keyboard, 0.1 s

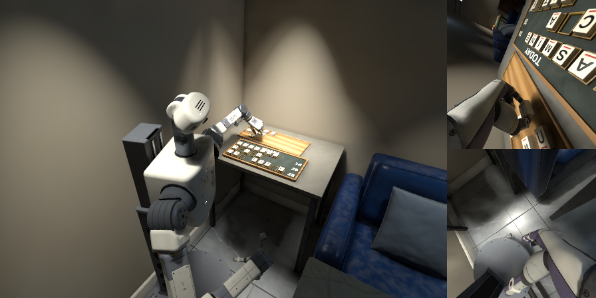R 75 1049 653, -65 62 44, 71 70 8, 96, tips 15 -12 123, 21 106 124, 4 106 125, -13 107 122, -28 104 102. L 230 862 1513, 26 91 32, -80 2 60, 18, tips 15 -24 124, 15 -70 125, 6 -43 71, -10 -40 63, -21 -39 57. Base. Camera 1672, -1 54 84, 100 2 0

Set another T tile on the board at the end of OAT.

L> a6 r2 s9 q4 x15
